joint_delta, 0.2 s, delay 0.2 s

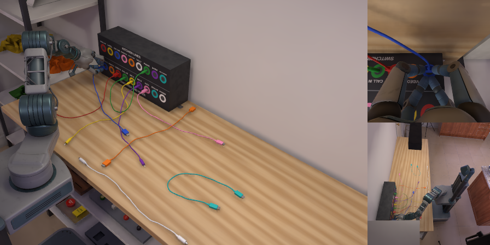R joints -40 -11 46 81 41 12 -15, 711 411 81, 78 -5 -62, 48 69 55, 15, tips 0 -24 157, 24 0 157, 0 10 151, -10 0 151. Torso joints 575. Base. Camera -324 -940 1026, 63 48 -62, 64 -77 5

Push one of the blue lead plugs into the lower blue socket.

R504503510484495501495485t500518491i472501484m500488493r512500493 B500500500
